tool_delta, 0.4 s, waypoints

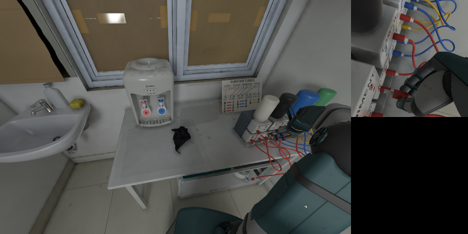R 549 519 422, -39 86 33, 90 43 -4, 8, tips 14 32 125, 21 55 126, 4 55 126. Base. Camera 1397, 0 66 75, 100 0 0

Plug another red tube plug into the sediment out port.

R512497506500500497492t503517495i500488495m501494497 B500500500
